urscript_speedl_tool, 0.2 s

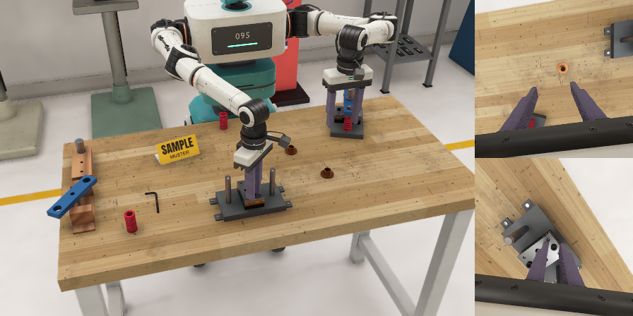R 31 906 1063, 0 100 0, -52 0 -85, 22. L 296 789 1244, 0 100 0, -97 0 -25, 68. Base. Camera 976, -1 59 80, 100 1 0

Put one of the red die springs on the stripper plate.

speedl(in_tool([-0.005, -0.009, -0.040, 0.02, 0.00, -0.06]), a=5) # right
rq_move(212) # right
speedl(in_tool([0.000, 0.000, 0.000, 0.00, 0.00, 0.00]), a=5) # left
rq_move(120) # left
set_base([0.000, 0.000, 0.00])
